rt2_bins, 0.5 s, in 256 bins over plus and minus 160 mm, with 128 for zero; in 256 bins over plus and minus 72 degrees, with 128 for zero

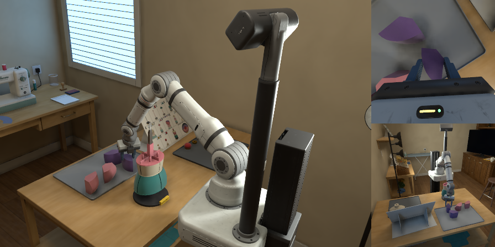R 705 -174 78, 28 -20 -94, -58 -81 0, 49. Base. Camera -305 964 977, 46 -78 -42, -86 -52 4

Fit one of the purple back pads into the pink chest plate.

0 122 139 167 129 129 123 156 128 128 128
